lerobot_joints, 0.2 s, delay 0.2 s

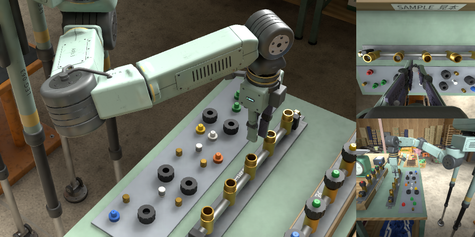R joints 56 102 -76 114 -73 97 -120, 656 19 124, 0 1 -100, 0 -100 -1, 13. Torso joints 612. Camera 985 -719 916, -42 59 -69, 82 58 0
{"j1.pos": 56.3, "j2.pos": 101.7, "j3.pos": -76.2, "j4.pos": 113.5, "j5.pos": -73.2, "j6.pos": 97.4, "j7.pos": -120.2, "grip.pos": 11, "t1.pos": 612.5}

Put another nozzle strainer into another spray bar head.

{"j1.pos": 58.8, "j2.pos": 100.8, "j3.pos": -76.9, "j4.pos": 111.0, "j5.pos": -75.0, "j6.pos": 98.1, "j7.pos": -125.5, "grip.pos": 7, "t1.pos": 612.5}
